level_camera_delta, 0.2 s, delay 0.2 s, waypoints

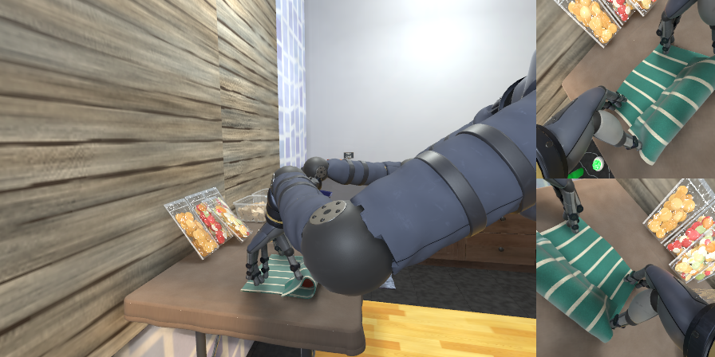R 75 298 886, 23 97 -7, -97 24 10, 83, tips 15 0 126, 22 95 127, 4 99 127, -14 98 125, -28 100 105. L 18 296 695, 27 96 -4, 78 -24 -58, 83, tips 16 0 126, 22 -98 127, 3 -96 128, -15 -96 125, -29 -100 105. Camera 337, 0 12 99, 100 3 0

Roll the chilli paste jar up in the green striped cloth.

R479473512503503513513t500488497i499511497m500507498r502509497l501504498 L477474504507496512513t500512497i498492498m501490497r502489497l501495497
